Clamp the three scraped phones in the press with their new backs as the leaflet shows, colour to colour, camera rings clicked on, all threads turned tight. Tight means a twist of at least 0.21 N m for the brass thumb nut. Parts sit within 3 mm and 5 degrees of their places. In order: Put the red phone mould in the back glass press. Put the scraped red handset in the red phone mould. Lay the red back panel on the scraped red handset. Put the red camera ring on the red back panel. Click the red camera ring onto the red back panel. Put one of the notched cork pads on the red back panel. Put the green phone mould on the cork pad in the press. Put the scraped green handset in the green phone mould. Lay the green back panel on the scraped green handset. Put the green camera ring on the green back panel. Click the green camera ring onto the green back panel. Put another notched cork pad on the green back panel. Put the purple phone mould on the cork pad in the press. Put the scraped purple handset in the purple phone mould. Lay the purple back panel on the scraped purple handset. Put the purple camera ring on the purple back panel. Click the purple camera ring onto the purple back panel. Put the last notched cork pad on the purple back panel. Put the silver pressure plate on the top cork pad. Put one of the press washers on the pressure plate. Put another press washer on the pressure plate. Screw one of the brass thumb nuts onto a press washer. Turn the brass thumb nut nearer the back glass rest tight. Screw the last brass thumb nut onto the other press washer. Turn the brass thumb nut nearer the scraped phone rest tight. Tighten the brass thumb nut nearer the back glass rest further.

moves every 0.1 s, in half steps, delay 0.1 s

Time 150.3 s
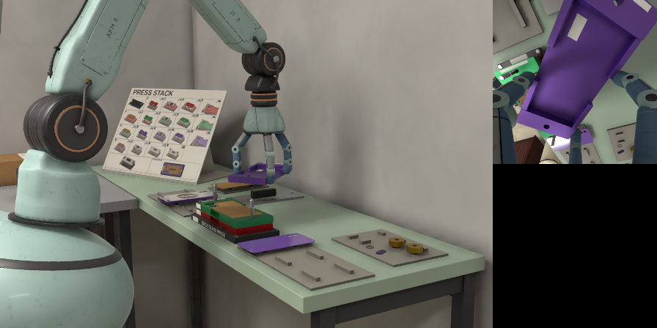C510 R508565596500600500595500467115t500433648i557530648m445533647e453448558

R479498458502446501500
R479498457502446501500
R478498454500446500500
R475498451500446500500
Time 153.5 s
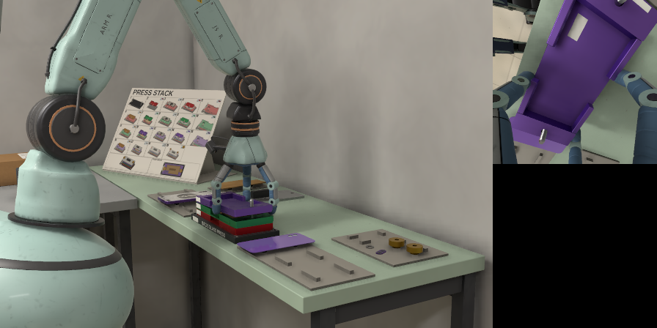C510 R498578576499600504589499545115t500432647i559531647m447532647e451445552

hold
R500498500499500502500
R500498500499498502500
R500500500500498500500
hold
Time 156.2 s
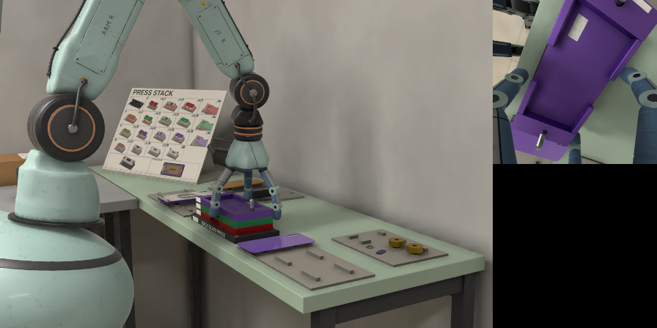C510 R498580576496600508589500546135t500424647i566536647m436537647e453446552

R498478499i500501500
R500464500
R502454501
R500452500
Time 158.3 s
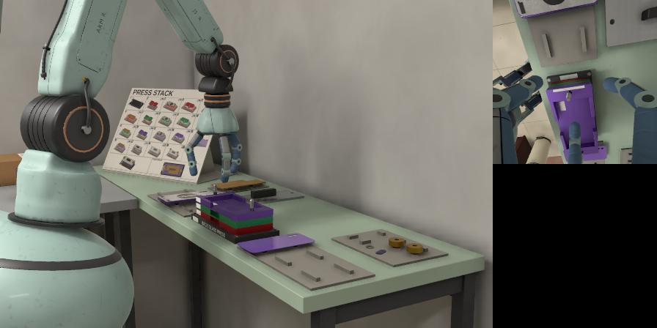C510 R481565604499600503597502476089t500443647i544525647m456525647e441443554

R459506568497556501500
R458514570497556501500
R459526568497556501500
R459542568498556499500
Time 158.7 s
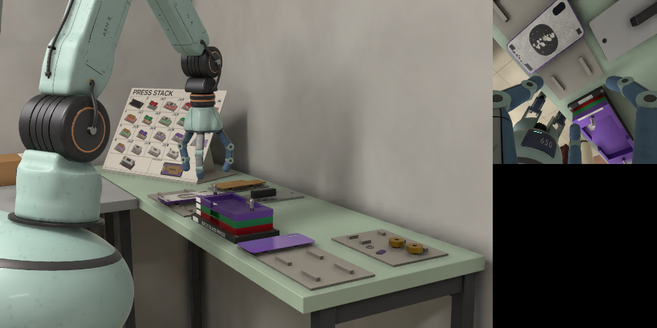C510 R473566617499600501582501442095t500444647i548528647m452528647e441446562

R462552565500552500500
R469550552500538500500
R478540537500522500500
R489524519500510500500
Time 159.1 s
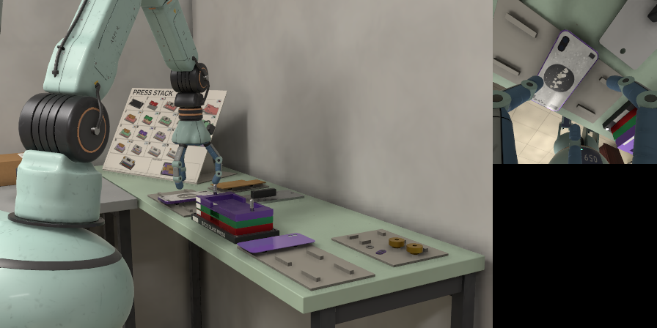C510 R464577633500600499551499414096t500444647i549528647m452528647e443453575

R495510507502504501500
hold
hold
hold
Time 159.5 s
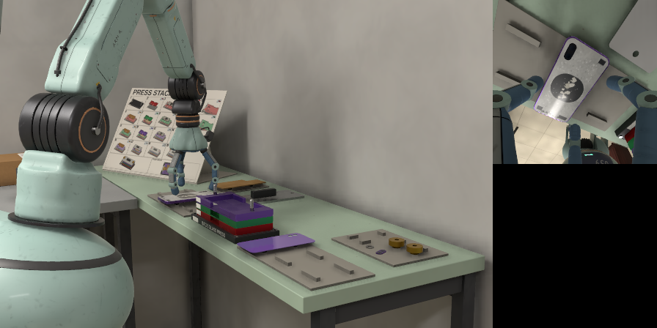C510 R462580636500600499547499412096t500444647i549528647m452528647e443455579

R500510500
R500520500
R502522501
R502518501
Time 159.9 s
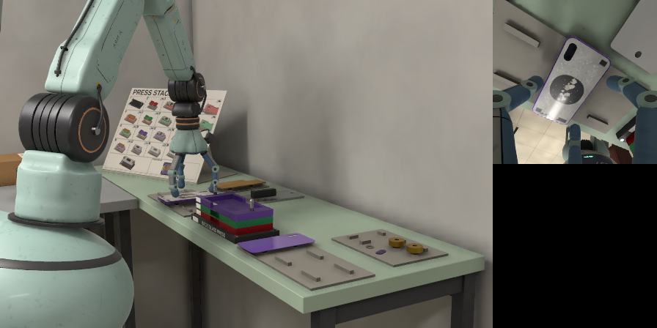C510 R462582636500600499547500412096t500444647i549528647m452528647e443456580

R500512500
hold
hold
hold
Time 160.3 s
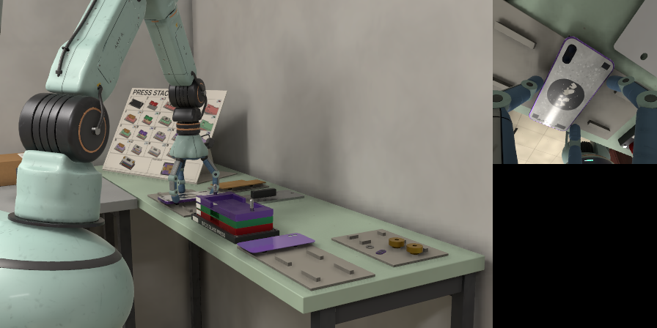C510 R462585636500600499547500412096t500444647i549528647m452528647e444457581

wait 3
Rt500515500i490494500m510494500
hold
Rt500515499i490494500m510494500
Rt500515498i491494499m509493499
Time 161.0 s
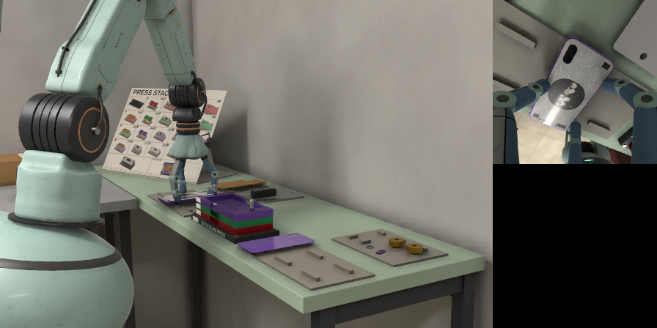C510 R462585636500600500547500412080t500455647i542525647m458526647e444457581

Rt500515498i492492499m508492499
Rt500516497i494492499m506492499
Ri496492499m504492499
hold
Rt500516497i497492499m503492499
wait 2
R500492500
R500482500
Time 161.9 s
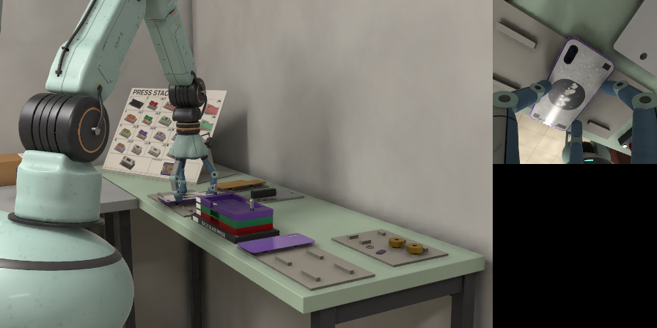C510 R462585636500600500547500412077t500456647i539526647m461526647e444457581

R500470500
R500460500
R500456500
R500462500
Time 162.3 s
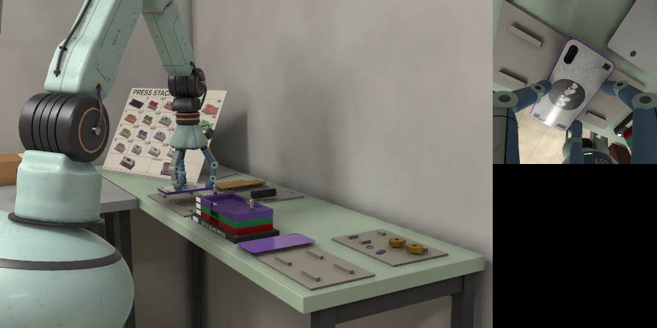C510 R462579636500600499547500412077t500456647i539527647m461526647e443454578

R500478500
hold
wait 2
R500498500
R505488491500496500500
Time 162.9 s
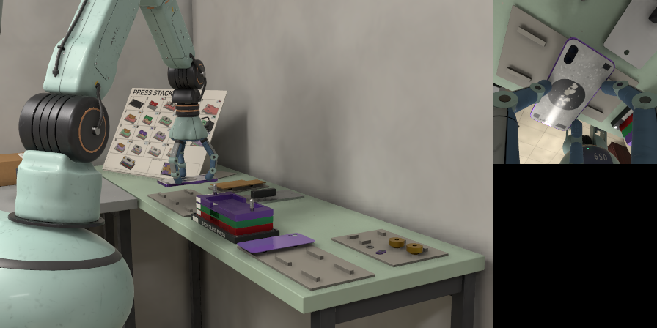C510 R462574636500600499547500412077t500456647i539527647m461526647e442452575

R515468476501486498500
R524454457503472499500
R530452445503458499500
R534462440501448496500
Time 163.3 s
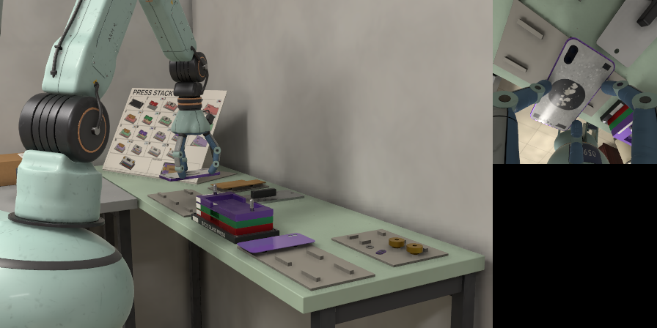C510 R465568631500600500557500418077t500456647i539527647m461526647e441448569

R534474440501446496500
R532484439501446496500
R534490440499446496500
R534496442499446496500
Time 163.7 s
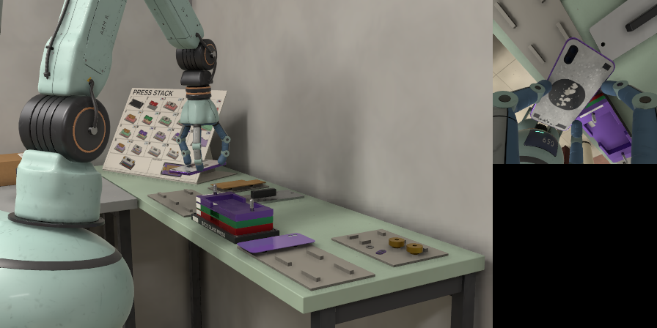C510 R472562619502600502581500442077t500456647i539527647m461527647e439443557

R533498444499444496500
R533500444500444494500
R534500442500444494500
R532500439499446496500
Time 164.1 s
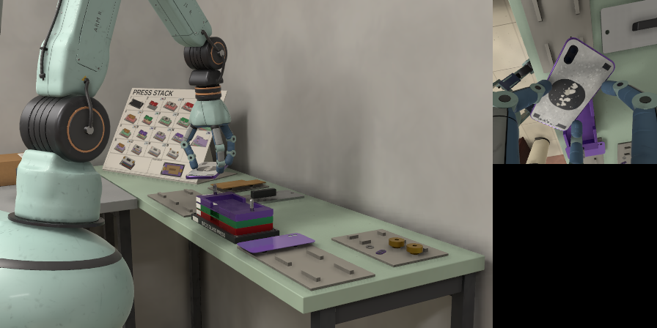C510 R479561606504600504598497480077t500456647i539527647m461527647e437441551

R536498436499446496500
R537500437500448494500
R536500436498452493500
R530508445498460495500
